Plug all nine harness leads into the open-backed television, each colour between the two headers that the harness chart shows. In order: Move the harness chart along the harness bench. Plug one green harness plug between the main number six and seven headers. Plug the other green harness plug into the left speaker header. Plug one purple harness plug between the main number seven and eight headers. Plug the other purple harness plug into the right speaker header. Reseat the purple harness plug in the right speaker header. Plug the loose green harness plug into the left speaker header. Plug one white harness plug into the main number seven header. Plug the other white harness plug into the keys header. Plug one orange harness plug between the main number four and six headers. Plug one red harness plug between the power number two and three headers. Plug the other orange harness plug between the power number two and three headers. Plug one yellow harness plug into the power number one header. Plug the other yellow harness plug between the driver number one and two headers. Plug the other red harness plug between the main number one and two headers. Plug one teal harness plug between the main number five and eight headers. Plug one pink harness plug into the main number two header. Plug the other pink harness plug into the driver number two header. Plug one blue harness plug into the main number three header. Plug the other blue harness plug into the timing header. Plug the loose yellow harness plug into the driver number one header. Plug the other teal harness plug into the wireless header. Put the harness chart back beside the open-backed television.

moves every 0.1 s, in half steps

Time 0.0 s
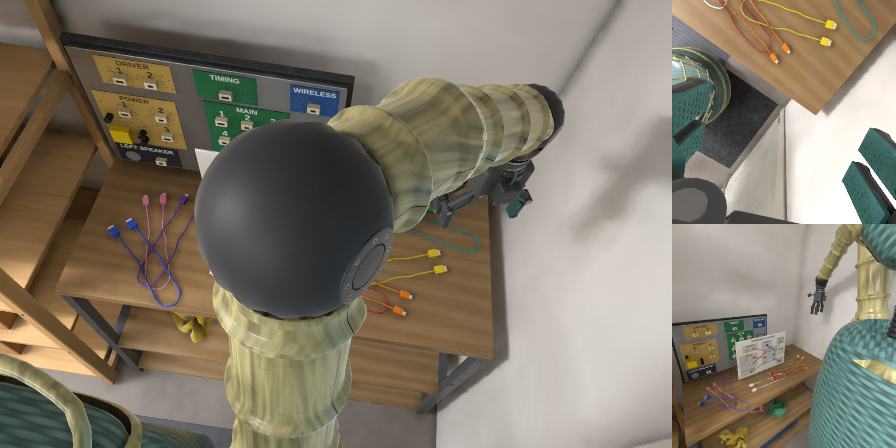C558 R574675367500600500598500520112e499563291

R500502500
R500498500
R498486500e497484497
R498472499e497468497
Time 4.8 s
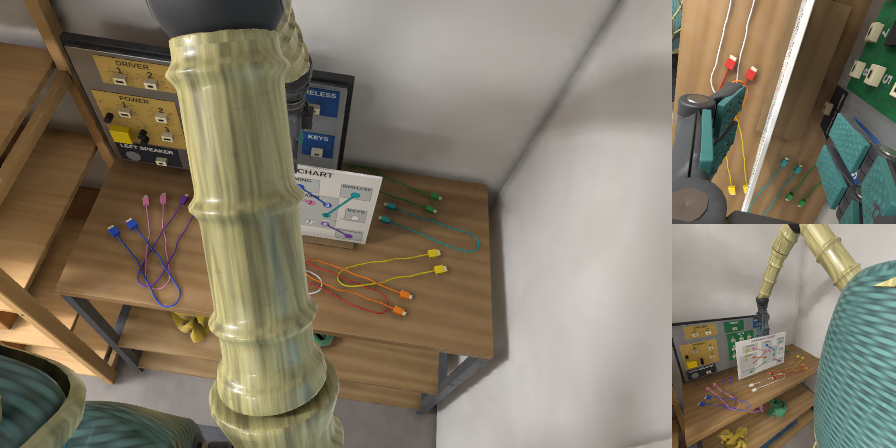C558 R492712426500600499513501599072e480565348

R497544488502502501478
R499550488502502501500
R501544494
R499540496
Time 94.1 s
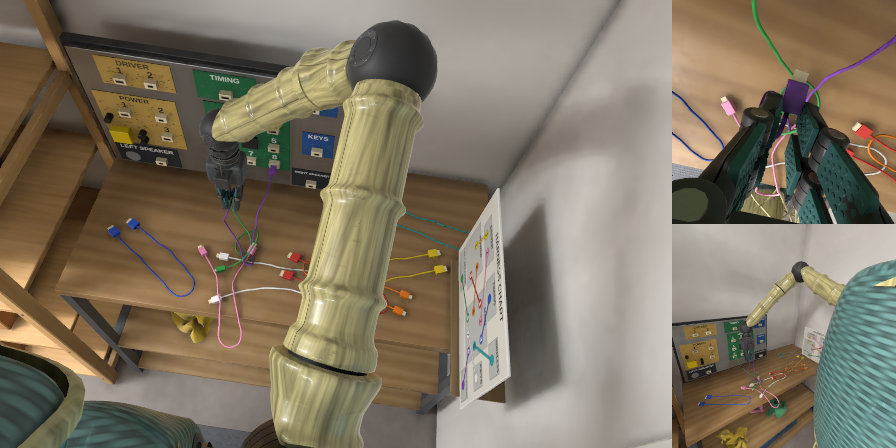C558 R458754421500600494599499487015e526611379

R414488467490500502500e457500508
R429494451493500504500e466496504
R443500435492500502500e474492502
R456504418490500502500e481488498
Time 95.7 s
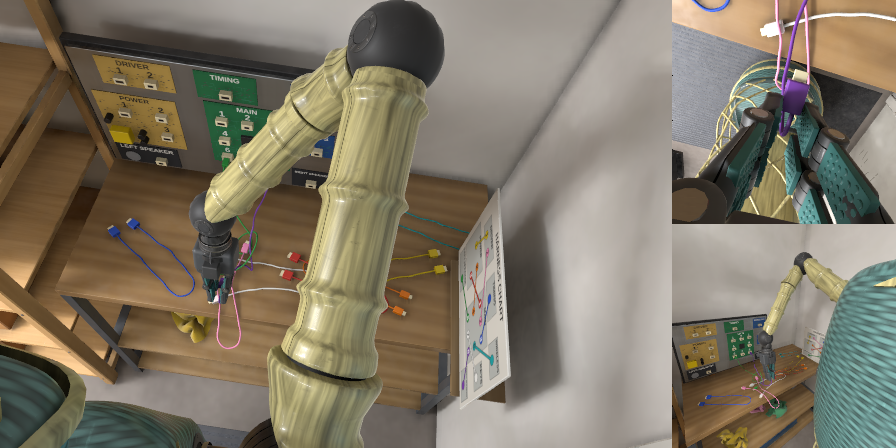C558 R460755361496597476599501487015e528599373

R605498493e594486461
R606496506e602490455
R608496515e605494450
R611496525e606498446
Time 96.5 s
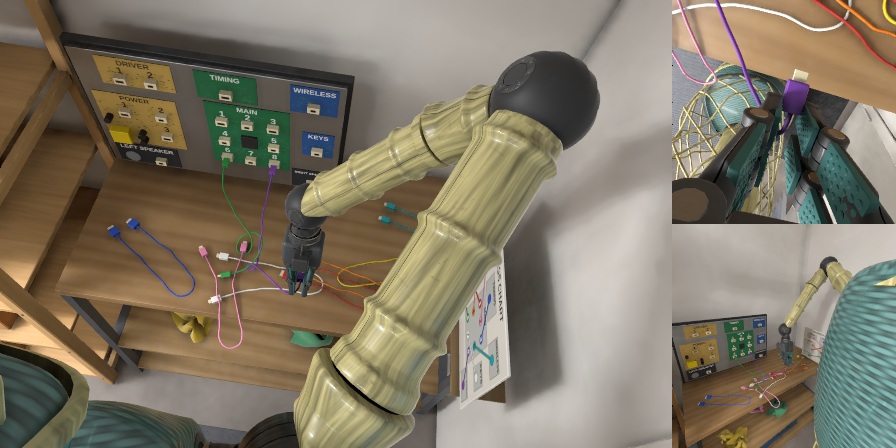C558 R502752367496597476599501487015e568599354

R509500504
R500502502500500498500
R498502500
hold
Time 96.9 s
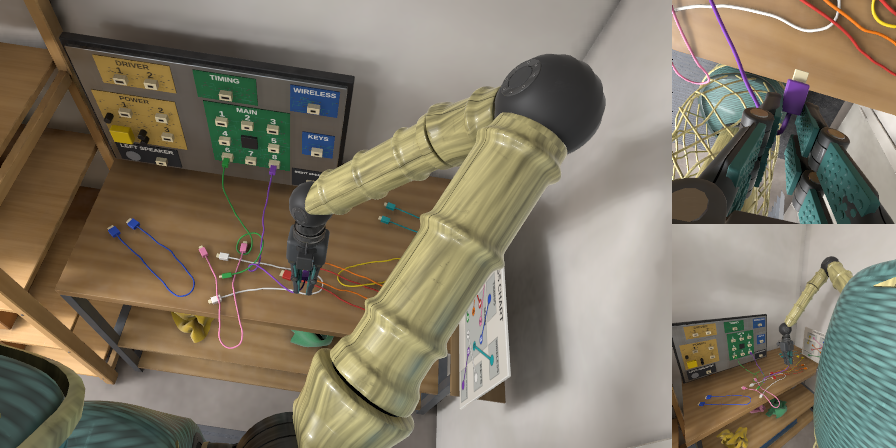C558 R503752367497597475599500487015e569599354

R497500503
R486496518502498500500
R470490536
R452482559504496499500e473496517
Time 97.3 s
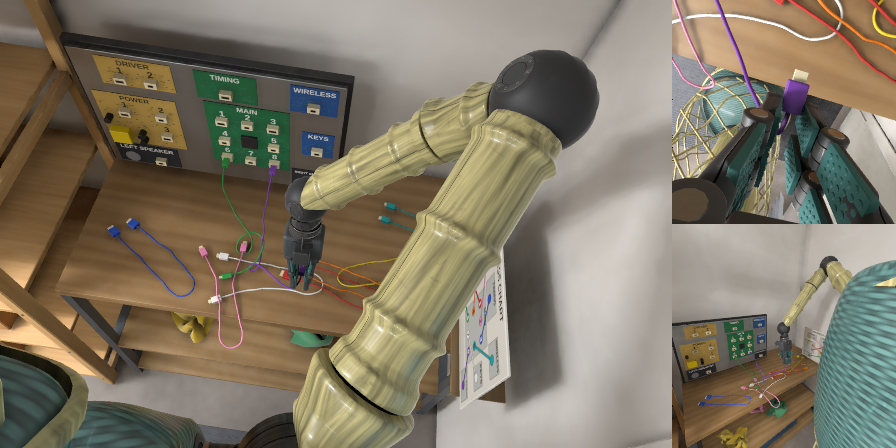C558 R500751371497597476599500488015e566599355

R438478574504494501500e466498522
R433476582507494503500e458498524
R433476582507494503500e455498525
R431474580506494501500e453498526
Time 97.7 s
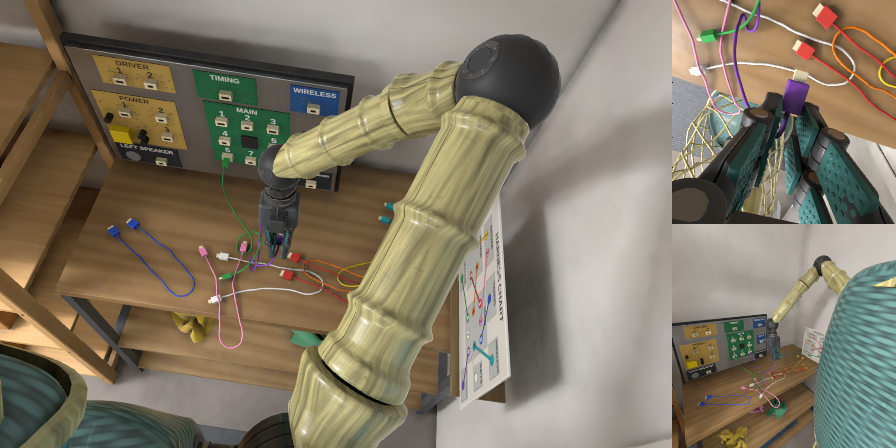C558 R486746388497598480600501492015e556599361

R428478577506494501500e449502529
R423482574506494501500e443504530
R421488566506494501500
R416492563509492502500
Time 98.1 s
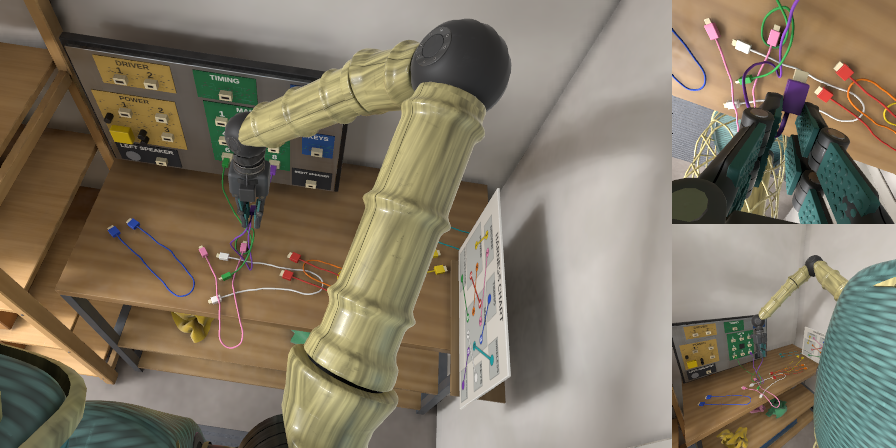C558 R470741404499599483600501497015e543601369

R411494558507492503500e431508529
R408496553506494501500e429512529
R405500549506494501500e424510526
R403502543506494501500e424512524
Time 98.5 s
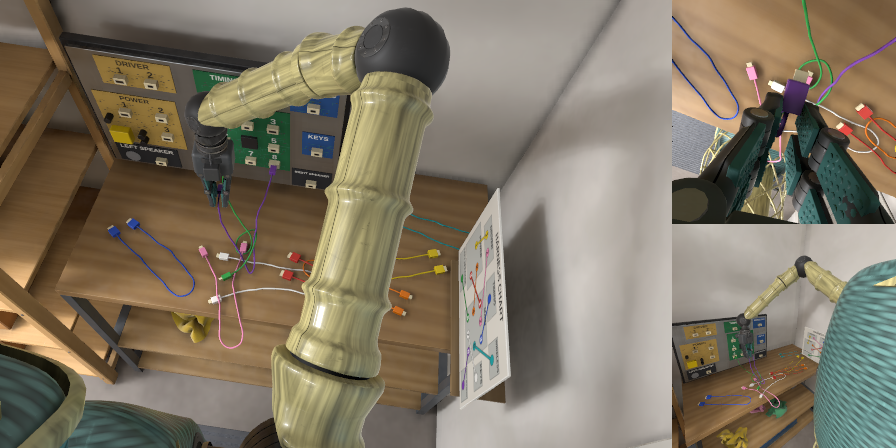C558 R450740416499599487600501502015e527604375

R403500542508494500500e425514520
R405498535508494500500
R408494528506494501500
R410492521506494501500
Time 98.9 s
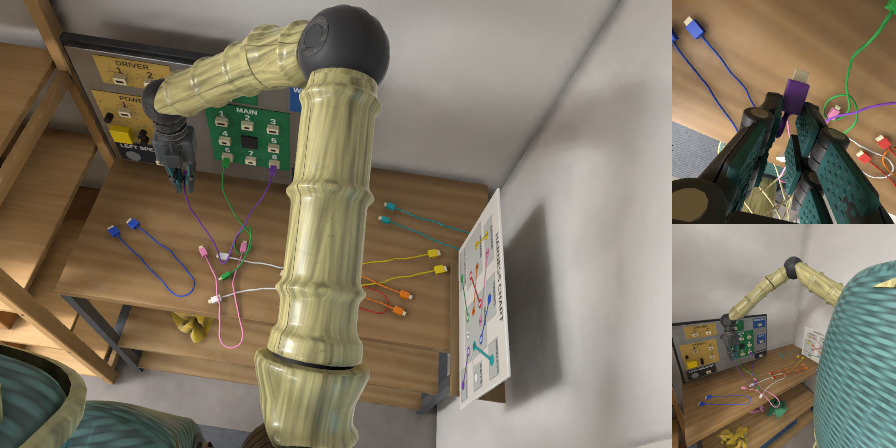C558 R430739424500600491600501507015e509607380

R412488517506494501500e435504505
R412486511506494501500e441504504
R415486504504494501500
R414484502504496501500
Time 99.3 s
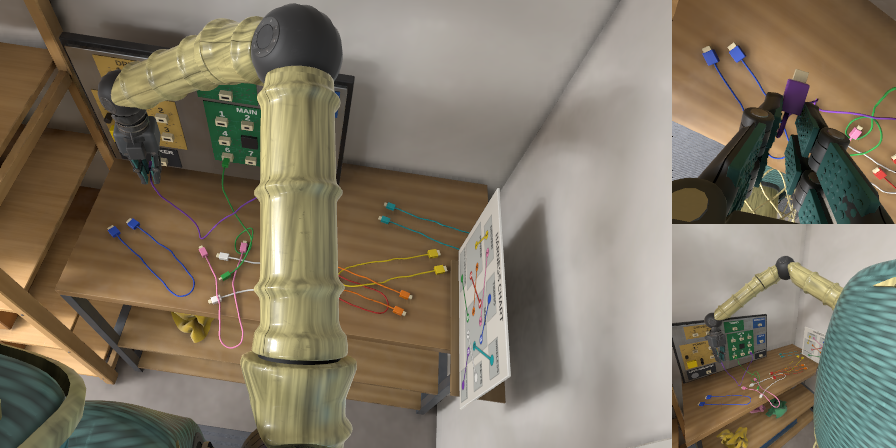C558 R413737426500600495599500511015e495609381

R414482502504496501500
R416482501506494501500e439500494
R420484501506494501500e445504495
R434488501
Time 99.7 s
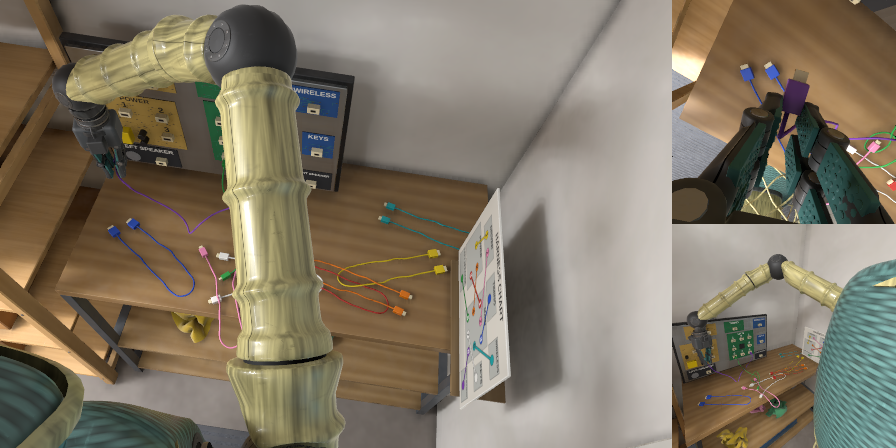C558 R392732427500600499599500515015e481610379

R453492501502498500500
R475496500
hold
hold
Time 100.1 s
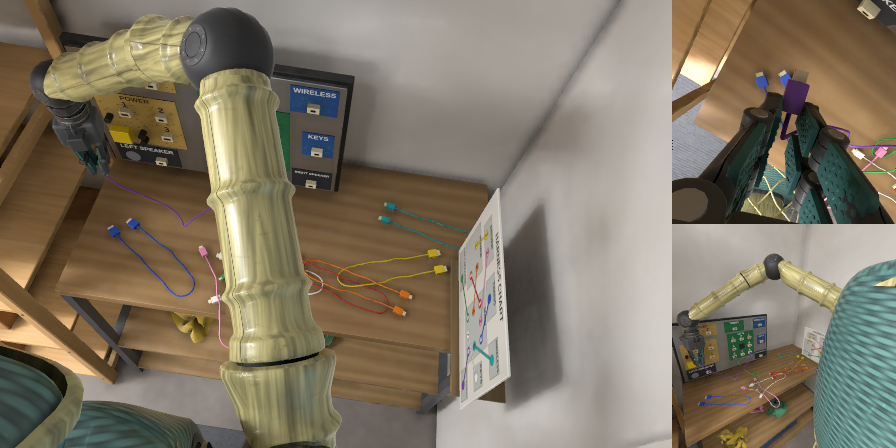C558 R386731427501600500599499516015e475610379

hold
hold
hold
hold
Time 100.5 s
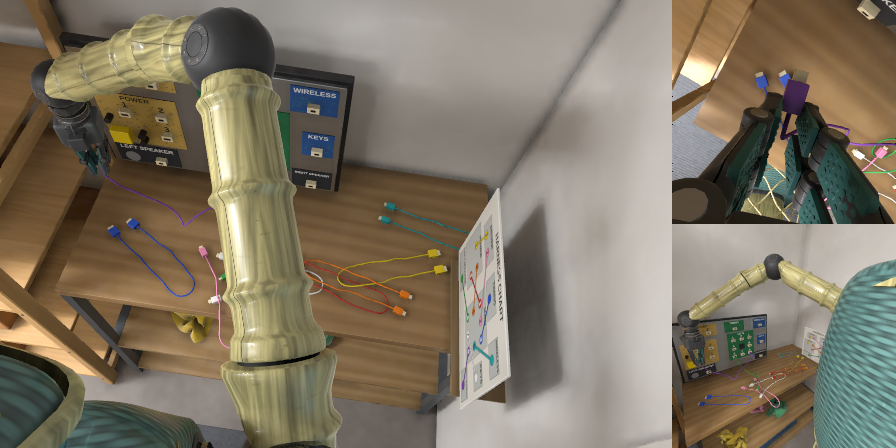C558 R386731427501600500599499516015e475610379

hold
R515488486
R534470469502502500500
R556448450504504501500e557424472
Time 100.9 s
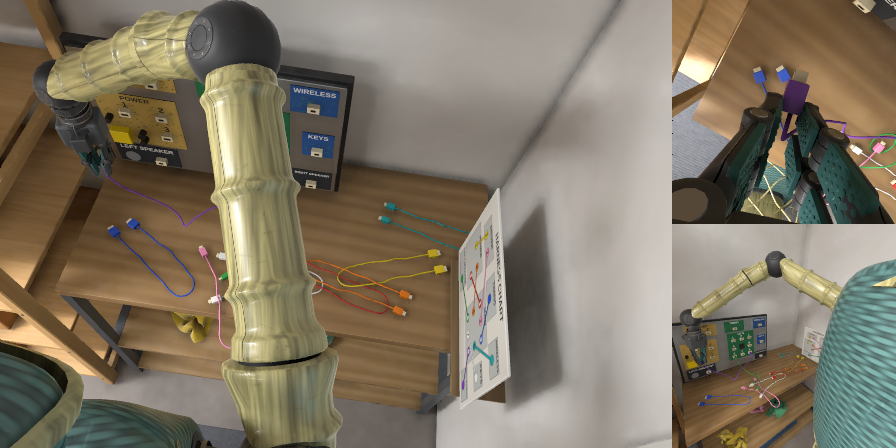C558 R390728424501600500599499516015e479605377

R569434436502504500500e572412464
R576430432500506500500e576410457
R578432432500506500500e579412450
R583440435501506498500e580424448
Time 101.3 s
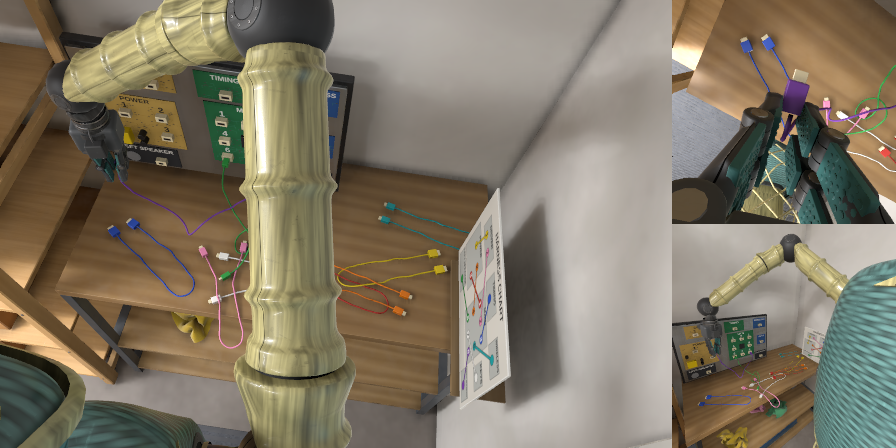C558 R405713410500600503599500512015e494586368

R589448442501506498500e582432448
R595460449500506498500e585442451
R603472457501504498500e589452452
R611484463501504498500e593462451
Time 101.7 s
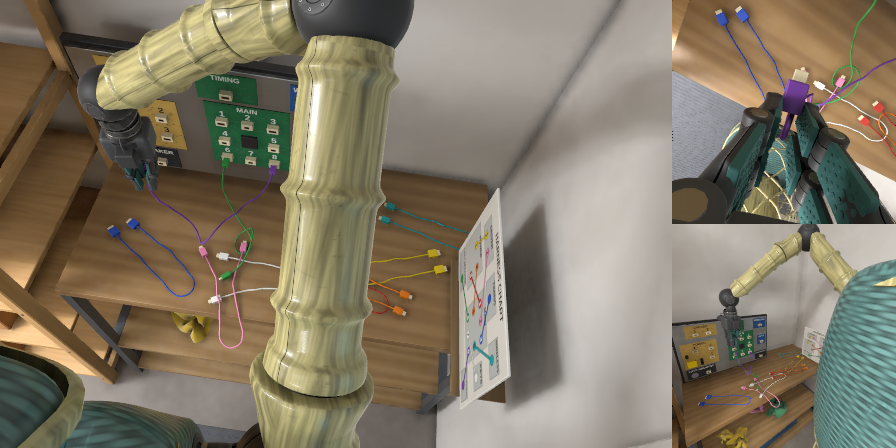C558 R426704399500600505600499508015e513573357

R616494468501506498500e593470451
R621498471501506498500e597476450
R621502473502506500500e597482450
R618508478502506500500e593488451
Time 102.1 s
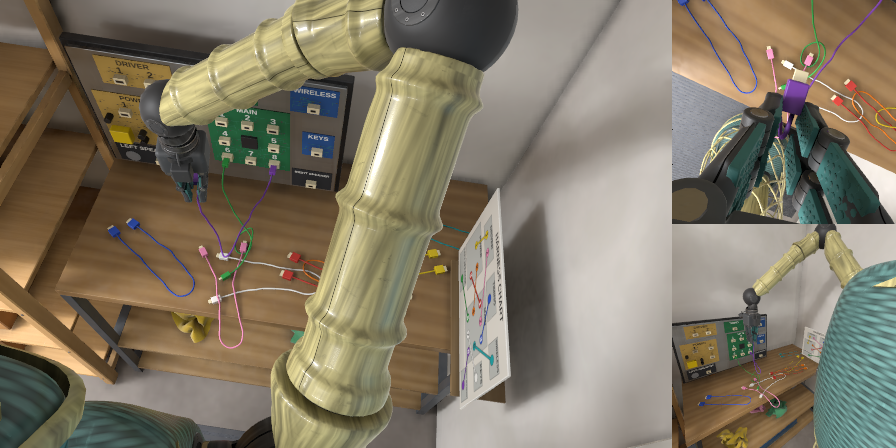C558 R452703392500600507600500504015e534568347

R611516484501506498500e582496456
R597534493501506498500e561504471
R581552503503506497500e541512490
R561572514503506497500
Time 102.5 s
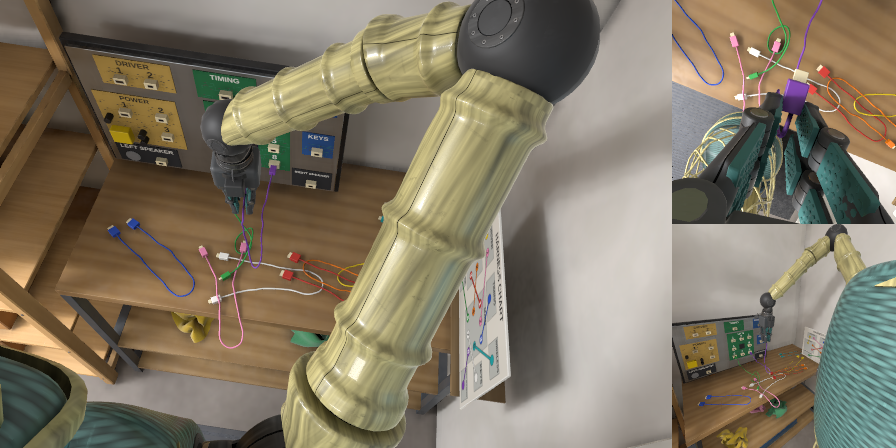C558 R473709390501600509600500499015e548570342

R547590526504506499500
R535606535504506499500e476538553
R526614539504504499500e468550563
R527616543504504499500e462554565
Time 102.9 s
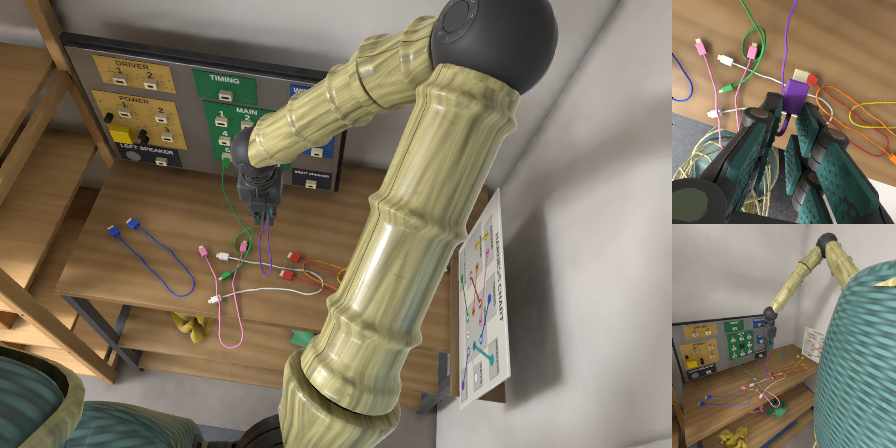C558 R481730397501599510600499495015e543579353

R530614546504506501500e465558562
R534608549504506501500e477562557
R544604553504506501500e489566550
R551596560506506501500e502568543
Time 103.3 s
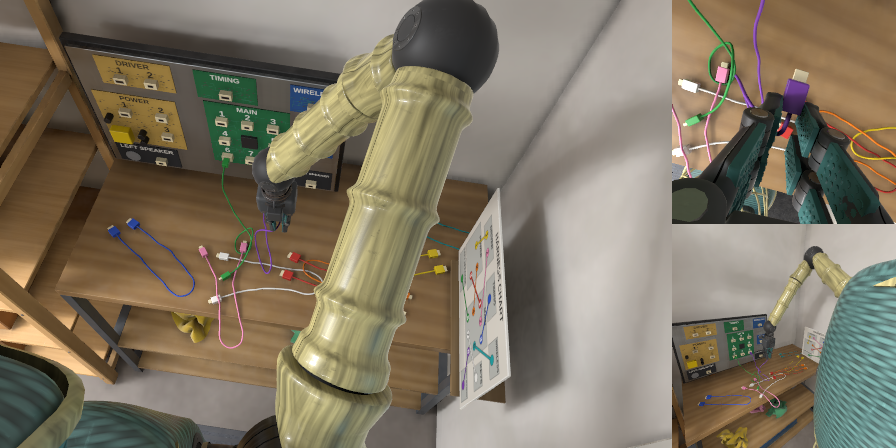C558 R489754407502599512600499491015e538593366

R557590565506506501500e512566534
R555578569e519566528
R548566573504504499500e524564523
R533546578
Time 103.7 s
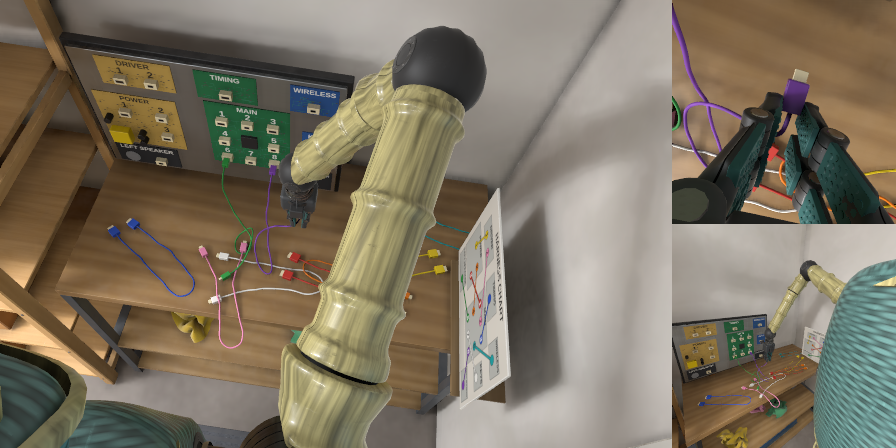C558 R500771421502599514599500487015e542609374

R521532579
R509524566
R504526544
R503518522
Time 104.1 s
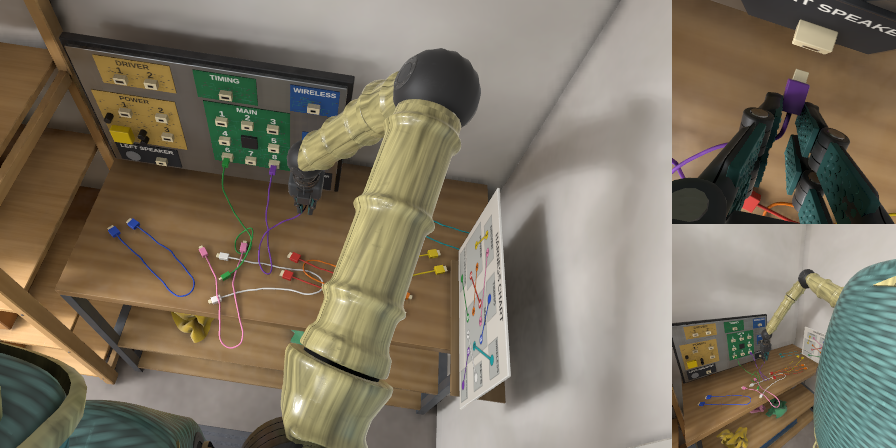C558 R503777435502599514599500487015e543620377

hold
hold
hold
hold
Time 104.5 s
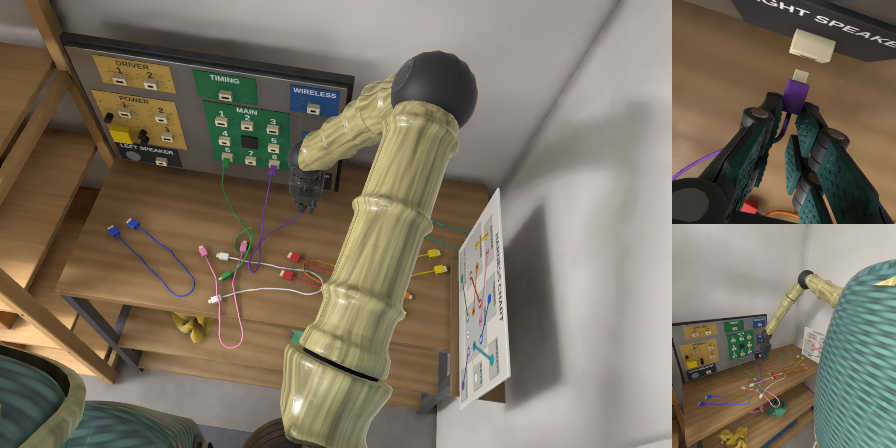C558 R504777436502599515599500487015e543620377

hold
R501500504
R504500507499500502500
R502500510
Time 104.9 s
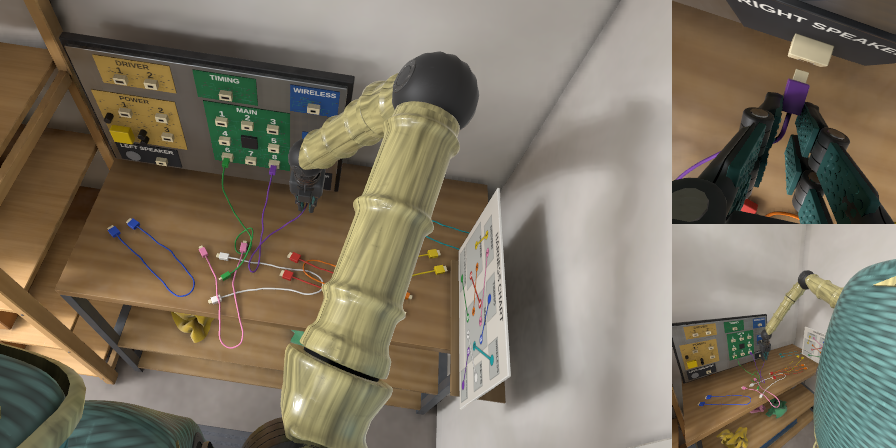C558 R504777437502599515599500487015e545621377

R502502508
R500502508
R499502506
R501502504
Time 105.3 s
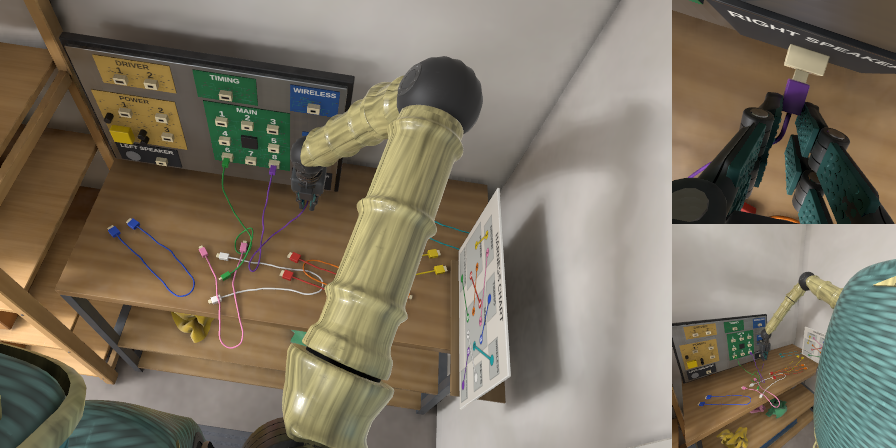C558 R504777439501599514599501487015e546622377

Re507498496
R499502502
R495502503
R497502505
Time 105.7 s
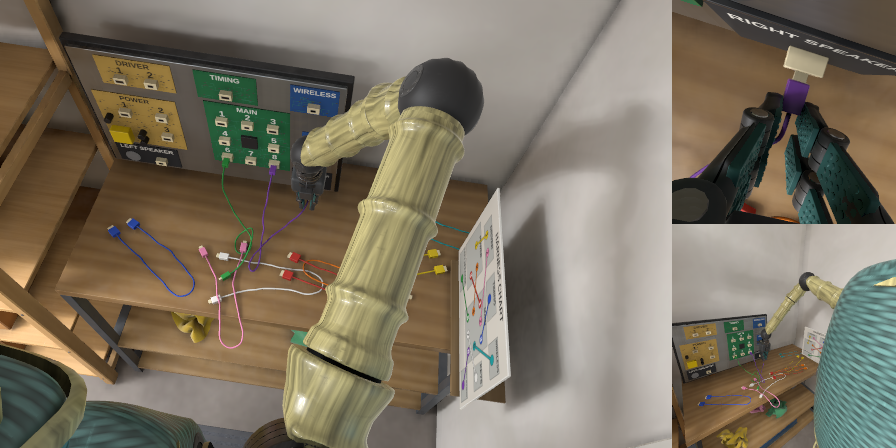C558 R504778439501599514599501487015e546623377

R499502506
R502500510502500500500
R501500512
R501502514
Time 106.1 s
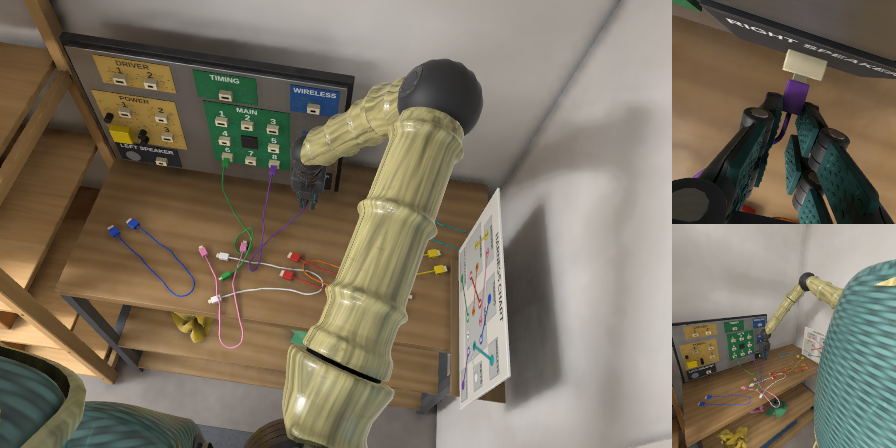C558 R504777439501599514599500487015e546623377

R501504514
R501504514
R500502508
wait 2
R500502502
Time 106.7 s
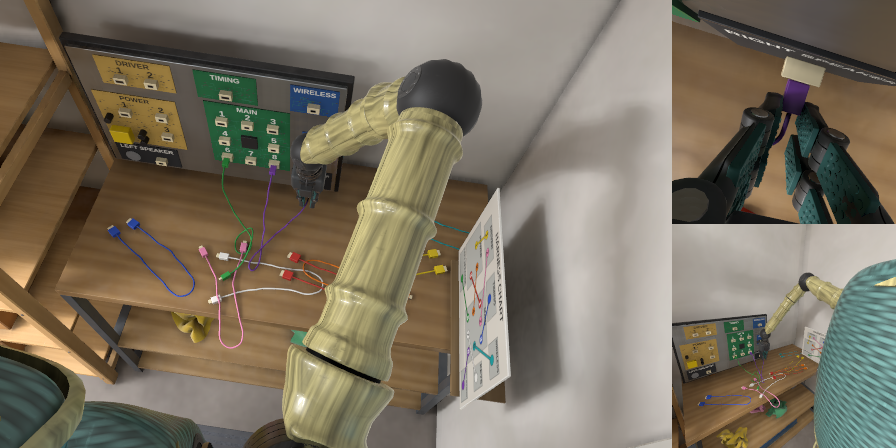C558 R504777440502599514599500486015e546623377

R500502498
hold
R500502498502500500500
hold
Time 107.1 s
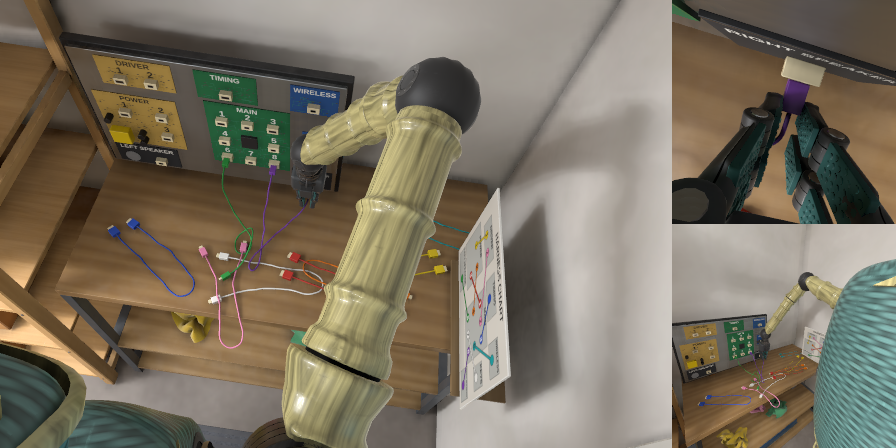C558 R504778440502599515599500487015e545623377

hold
R498500500
R498500500500500500512
hold
hold
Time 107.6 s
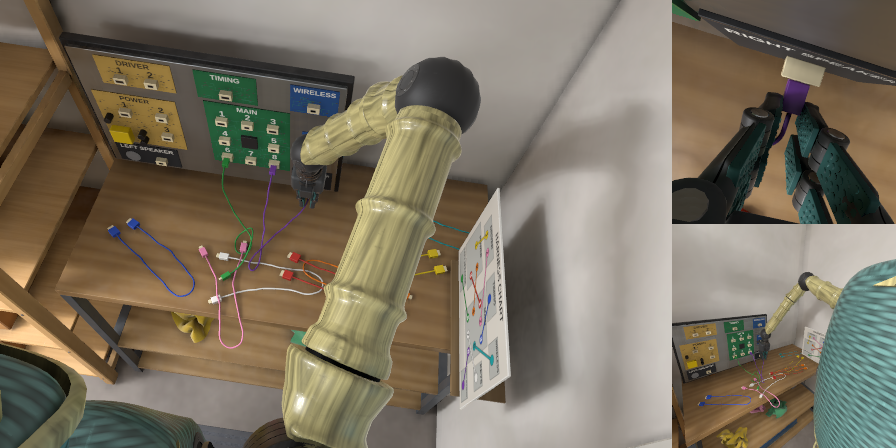C558 R504778440501599515599501487015e545623377

hold
hold
hold
hold
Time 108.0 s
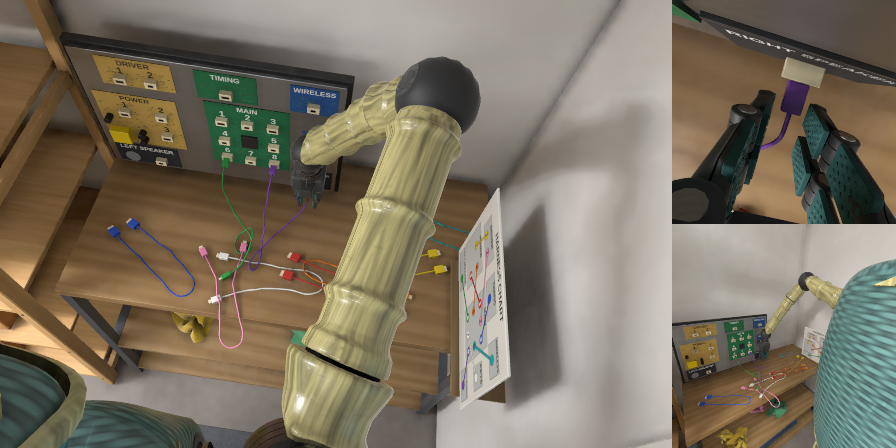C558 R504777441501599515599501487027e545623377

R500502500
R500500498
R498494492e510488491
R496484482
R495476468
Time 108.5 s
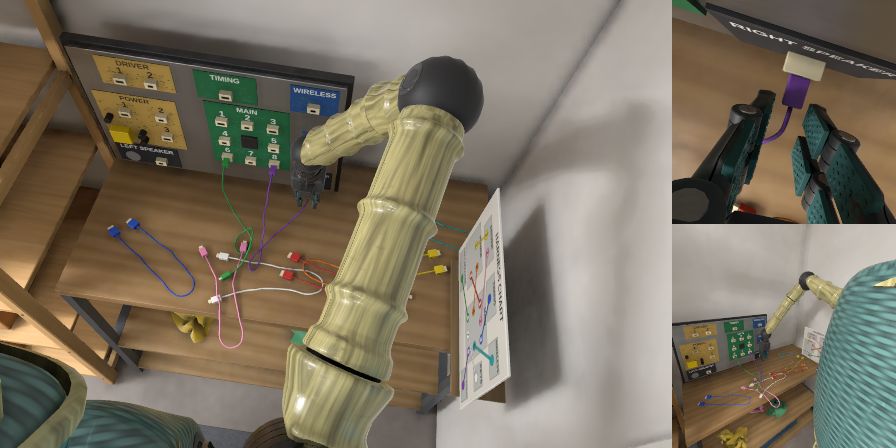C558 R504776439501599516599501487027e546621376

R493472452
R487480429e488446484
R479488412498500499512e474446488
R461494413e460456495
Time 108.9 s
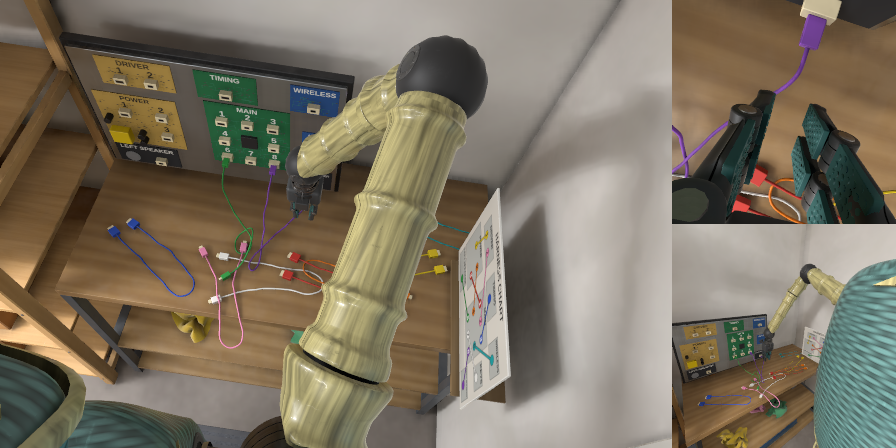C558 R502771427501599516599501487027e542610374

R439496426496500501525e451464499
R423496436494500501500e446476505
R413496445492500500519e444482507
R409496447492500500500e445486509
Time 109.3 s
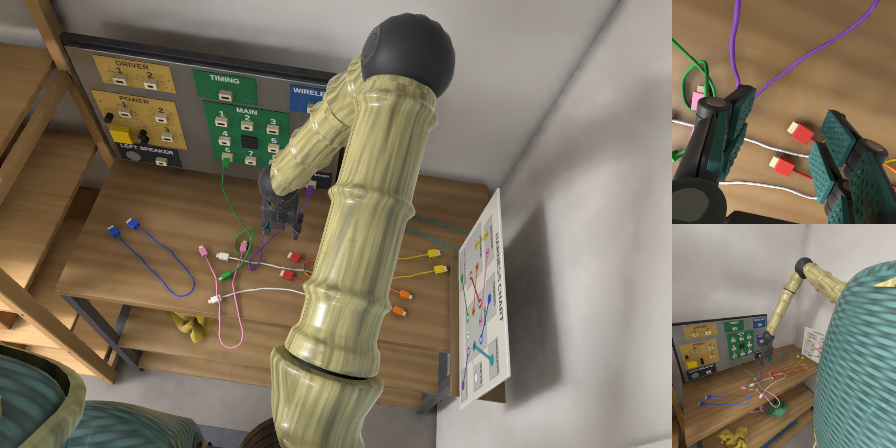C558 R486769410501599512599501487066e529605375

R407496448494500499520e445490509
R409498448494502501500
R414502449494502501500
R435512462494500501500
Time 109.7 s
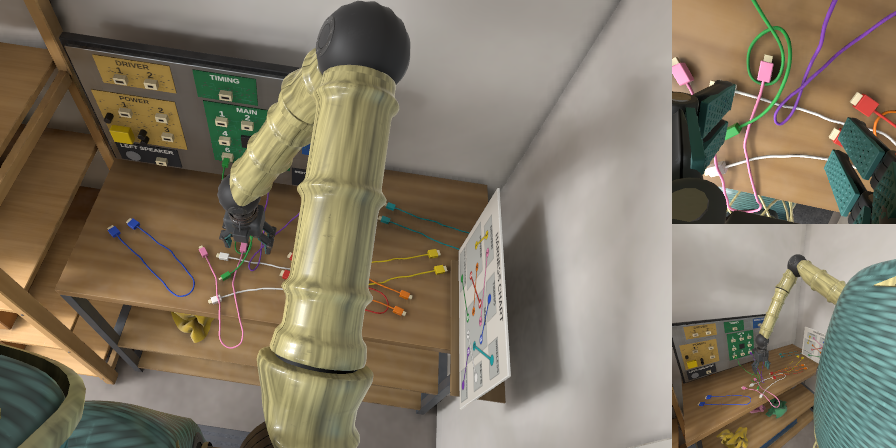C558 R467769399501600508599500485086e515604377

R460520477
R483516490
hold
hold
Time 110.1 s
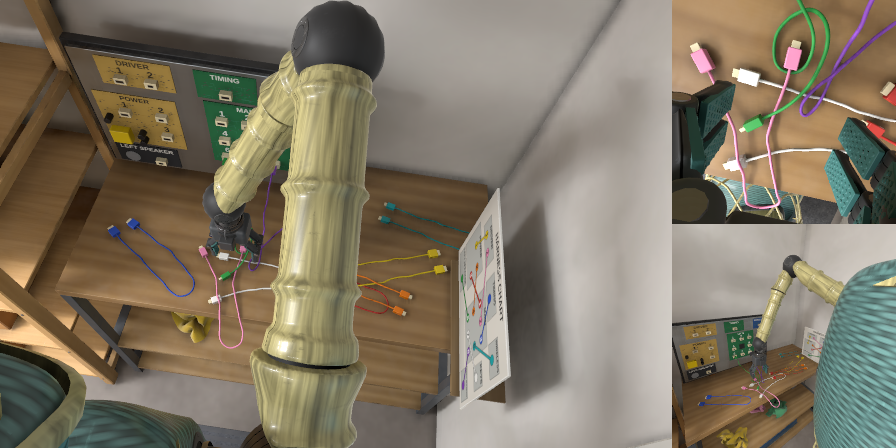C558 R462771396501600506599500486086e509605379

hold
hold
R495512479488494501478e530516503
R491522455473488500460e560546512
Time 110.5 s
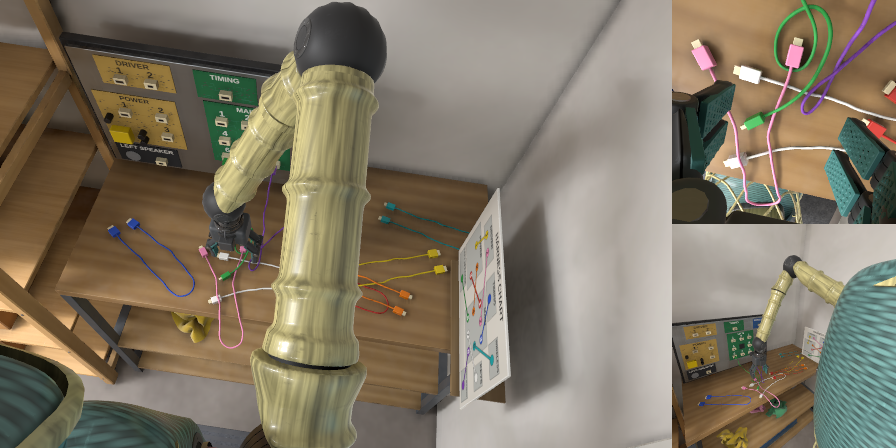C558 R461772394501600503599500487085e512607379

R488536431459484501460e587584520
R485544419451480503460e588606522
R490552439462486505473e556598520
R492554467478492503500e522572515
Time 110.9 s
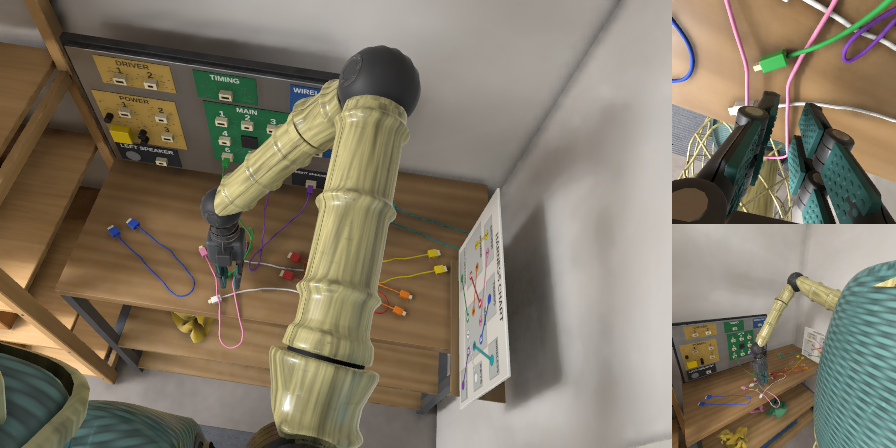C558 R459780380501597474600499500017e526627384

R495550489e505548511
R499542496
R500532500
R500526500500500500482
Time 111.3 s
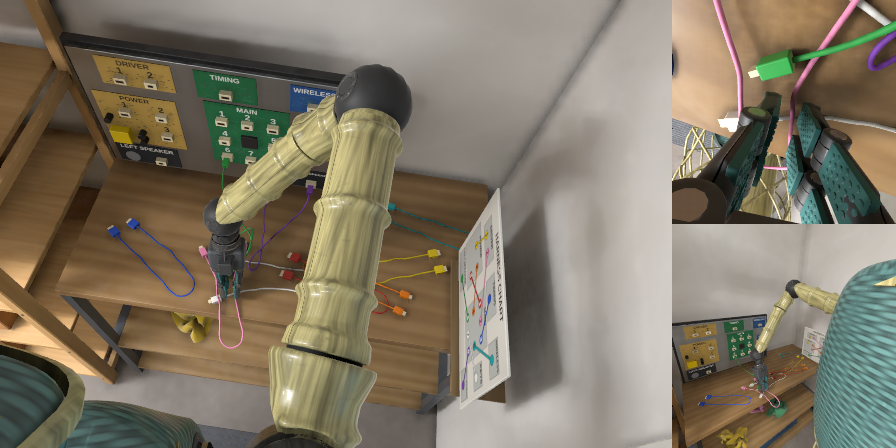C558 R459789378501596470600500501018e525636387

R498514500
hold
R500502498
hold
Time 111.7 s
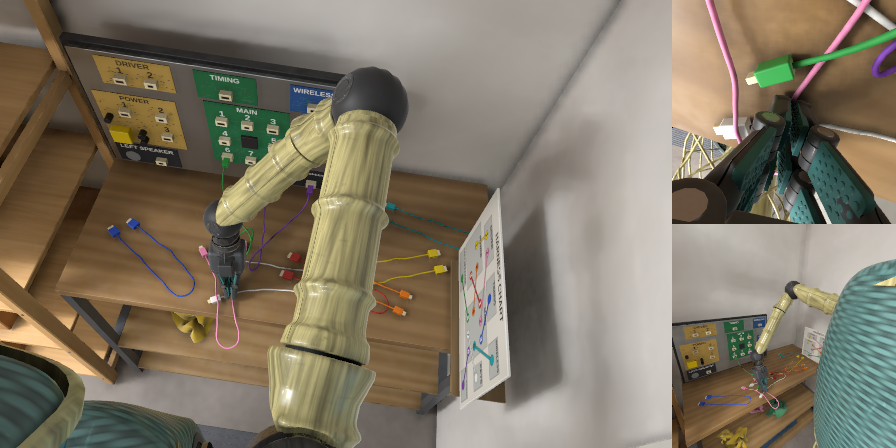C558 R459791379501596470600500501003e524637387

hold
hold
hold
hold
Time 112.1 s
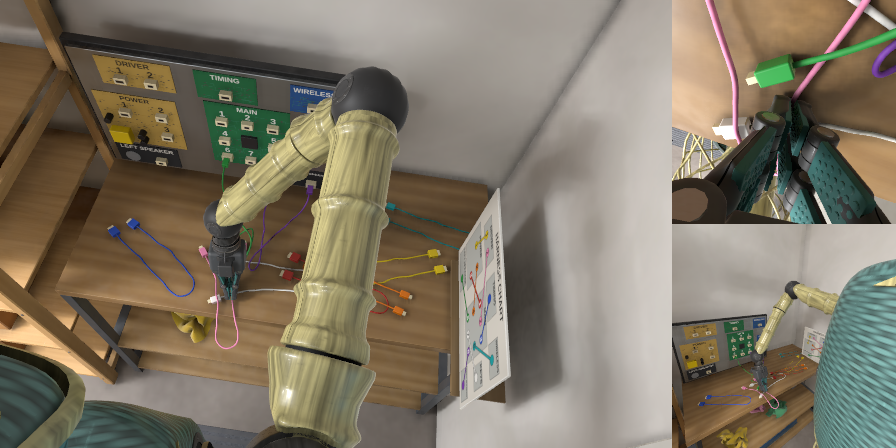C558 R459791378501596471600500501003e524637387

R500486498
R500466498
R499444496e523450484
R498430492e532442480
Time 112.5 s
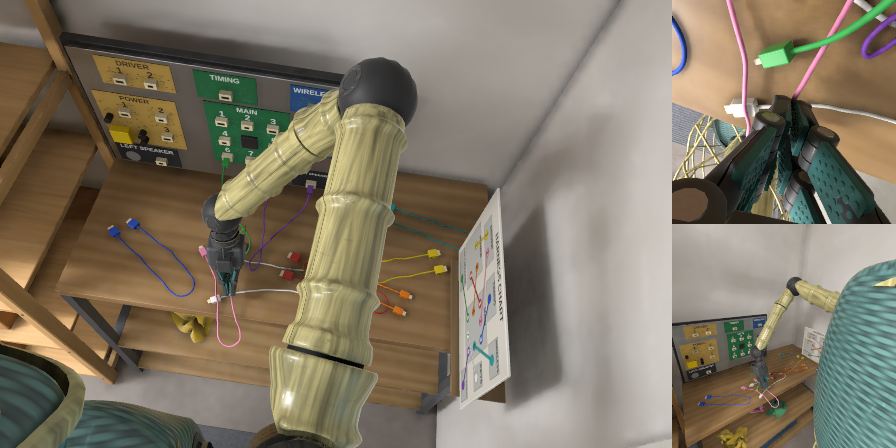C558 R458782378500596471600500501003e526631385

R499424486500500500500e527438477
R497426480e523436476
R496428476e521440475
R494428475e520440473
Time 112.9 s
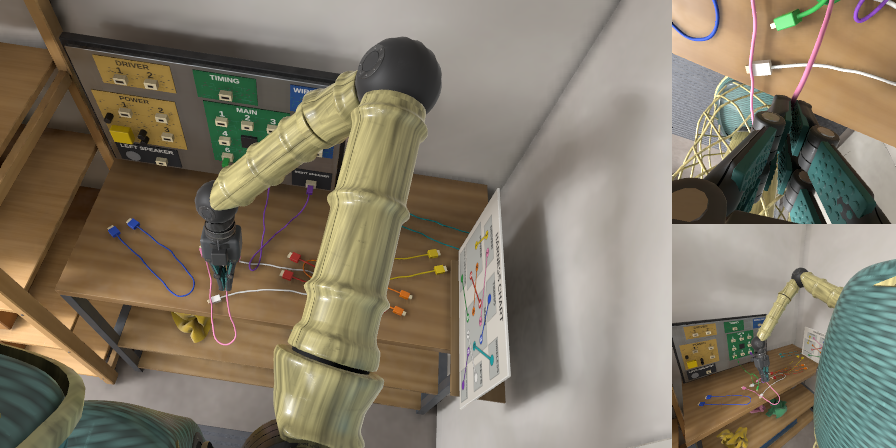C558 R458765374500596471600500501003e531618380

R486434475e511448477
R473442480e500456482
R456456488e482468492
R439468494e467480500
